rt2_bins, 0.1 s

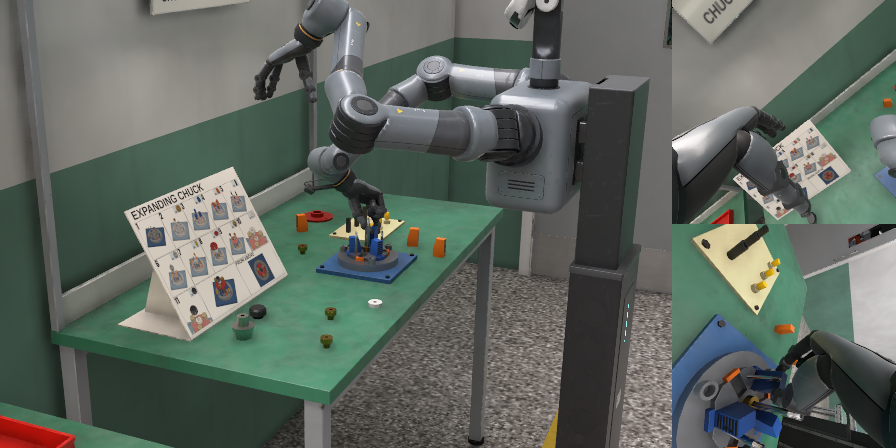R 483 -78 91, -50 17 -85, -23 -97 -6, 11, tips 17 27 123, 25 63 125, 6 45 63, -14 43 56. L 578 184 467, 0 0 -100, -100 0 0, 96, tips 17 13 122, 29 -106 123, 6 -107 125, -18 -107 121. Base. Camera -458 1934 813, 44 -84 -31, -89 -46 0

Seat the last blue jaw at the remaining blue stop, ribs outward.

0 128 128 127 127 128 128 255 128 128 128 128 128 128 128 128 128 128 128 128 128 128 128 128 128 128 0 128 128 128 128 128 128 128 128 128 128 128 128 128 128 128
